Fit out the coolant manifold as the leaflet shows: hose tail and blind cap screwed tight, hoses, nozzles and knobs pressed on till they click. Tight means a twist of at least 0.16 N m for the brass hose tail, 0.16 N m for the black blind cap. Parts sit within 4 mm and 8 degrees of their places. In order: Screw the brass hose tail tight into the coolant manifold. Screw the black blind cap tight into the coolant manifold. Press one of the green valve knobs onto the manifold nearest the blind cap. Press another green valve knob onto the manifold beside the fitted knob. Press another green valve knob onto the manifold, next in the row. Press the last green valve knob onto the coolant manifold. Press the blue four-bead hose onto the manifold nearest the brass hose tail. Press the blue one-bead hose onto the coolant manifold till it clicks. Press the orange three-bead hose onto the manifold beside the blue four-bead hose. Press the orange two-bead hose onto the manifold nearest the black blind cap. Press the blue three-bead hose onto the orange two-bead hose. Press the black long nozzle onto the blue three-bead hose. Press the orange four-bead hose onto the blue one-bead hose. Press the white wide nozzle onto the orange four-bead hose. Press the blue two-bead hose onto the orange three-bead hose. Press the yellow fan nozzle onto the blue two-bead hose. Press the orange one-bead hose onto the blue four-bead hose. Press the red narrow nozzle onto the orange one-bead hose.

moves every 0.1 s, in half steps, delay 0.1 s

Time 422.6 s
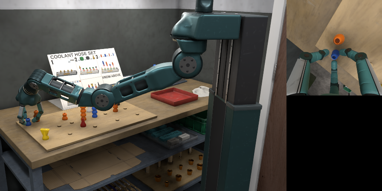C518 R374630551480596518570527433033t500475652i521512653m479512653e462594523

Rt500503500i497498500m503498500
Rt500505500i495497500m505497500
hold
Rt500505500i495497500m505497500
Rt500505500i495497500m505497500
Rt500505500i495497500m505497500
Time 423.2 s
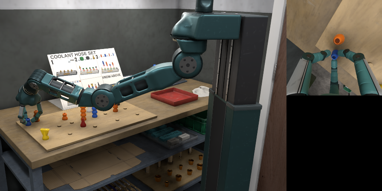C518 R374630551480596518570527433022t500480652i517510653m483510653e462594523

Rt500505500i495497499m505497499
Rt500505498i492495496m508495496
Rt500515491i479488486m521488486
Rt500525484i468482474m532482474
Rt500527483i466481472m534481472
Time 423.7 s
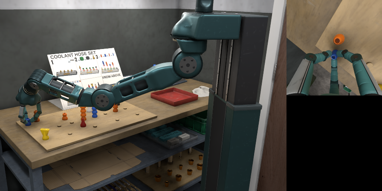C518 R374630551480596518570527433014t500484652i513508653m487508653e462594523

Rt500526484
Rt500525484
hold
hold
R500488500
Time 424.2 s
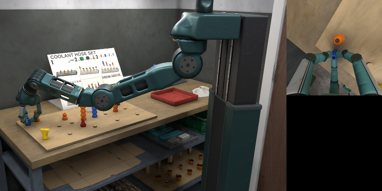C518 R374630551480596518570527433013t500485651i513507652m487507652e462594523

R500476500
R500472500
R500476500
R500486500
hold
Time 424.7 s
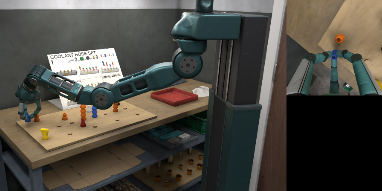C518 R374625551480596519570527433013t500485651i513507652m487507652e461593523

hold
hold
hold
R502500498
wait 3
R510472500
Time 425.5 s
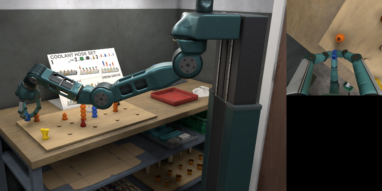C518 R375624550480596519570527433013t500485651i513507652m487507652e461593523

R522442502
R534412502500502500500
R544402503
R556402503498502498500
R572414505498504496500
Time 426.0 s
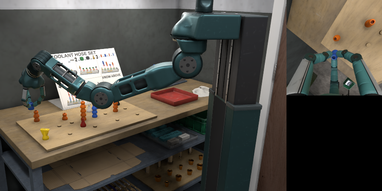C518 R381609551480596519569528433013t500485651i513507652m487507652e461592523

R588444507496508494500
R598476507496510492500
R586504507
R562516505
R532516504
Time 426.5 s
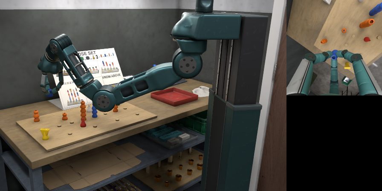C518 R402597552483597517566524429013t500485651i513507652m487507652e464597525

hold
hold
hold
hold
B495500500
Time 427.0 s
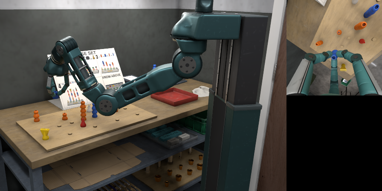C518 R406599552485597517566523429013t500485651i513507652m487507652e466600526

B485500500
B474500500
B464500500
B455500500
B446500500
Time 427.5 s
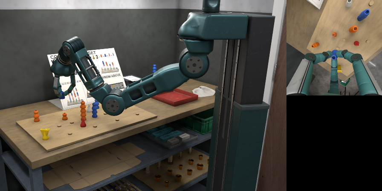C518 R415599554485597517566523429013t500485651i513507652m487507652e475600527

B439500500
B434500500
B431500500
B429500500
B429500500
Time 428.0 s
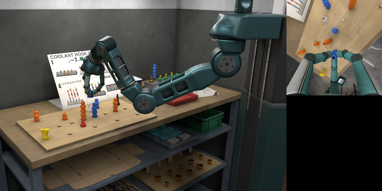C518 R446599560485597517566523429013t500485651i513507652m487507652e506600533

B431500500
B434500500
B439500500
Rt500524485i466482472m534482472 B446500500
B454500500
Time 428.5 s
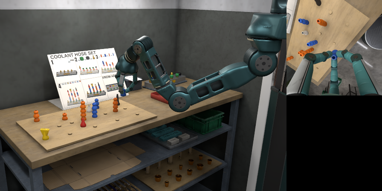C518 R481599566485597517566523429013t500485651i513507652m487507652e540600539

B464500500
Ri466482472m534482472 B474500500
Ri466482472m534482472 B485500500
Ri466482472m534482472 B494500498
Ri466482472m534482472 B500500492
